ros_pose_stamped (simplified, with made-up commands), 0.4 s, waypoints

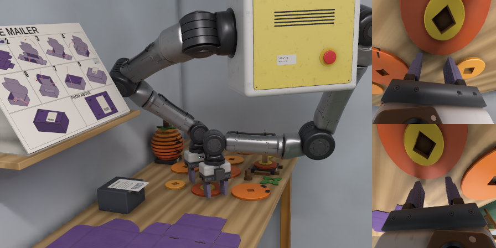R 211 166 24, 0 0 -100, 17 -99 0, 48. L 356 191 24, 0 0 -100, -17 99 0, 48. Base. Camera -1084 464 592, 96 -15 -24, -17 -98 -5
right_pose: {position: {x: 0.2114, y: 0.1659, z: 0.0241}, orientation: {x: -0.996, y: -0.086, z: 0.001, w: 0.000}}
right_gripper: {position: 0.0478}
left_pose: {position: {x: 0.3560, y: 0.1908, z: 0.0239}, orientation: {x: 0.083, y: -0.997, z: -0.002, w: 0.001}}
left_gripper: {position: 0.0479}
base: {forward: 0.0000, left: 0.0000, turn_left: 0.000}

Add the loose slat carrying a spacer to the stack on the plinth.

right_pose: {position: {x: 0.2195, y: 0.1673, z: 0.0130}, orientation: {x: -0.996, y: -0.086, z: 0.000, w: 0.001}}
left_pose: {position: {x: 0.3491, y: 0.1893, z: 0.0134}, orientation: {x: 0.086, y: -0.996, z: 0.000, w: -0.001}}
left_gripper: {position: 0.0471}
base: {forward: -0.0001, left: 0.0000, turn_left: -0.001}
